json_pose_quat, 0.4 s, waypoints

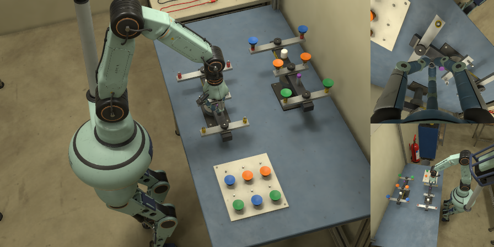R 358 -38 185, 1 -2 -100, -10 99 -2, 10, tips 0 -14 147, 11 6 147, -11 6 147. Base. Camera 95 -1209 1597, 7 62 -78, 97 -23 -9
{"arm": {"position": [0.358, -0.038, 0.185], "rotation": [0.003, -0.051, 0.999, -0.009], "gripper": 0.010, "thumb": [0.000, -0.014, 0.147], "index": [0.011, 0.006, 0.147], "middle": [-0.011, 0.006, 0.147]}, "base": [0.000, 0.000, 0.000]}

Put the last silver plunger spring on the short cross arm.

{"arm": {"position": [0.316, 0.085, 0.172], "rotation": [0.002, -0.170, 0.985, 0.000], "gripper": 0.000, "thumb": [0.000, -0.004, 0.142], "index": [0.000, -0.002, 0.140], "middle": [0.000, -0.002, 0.140]}}
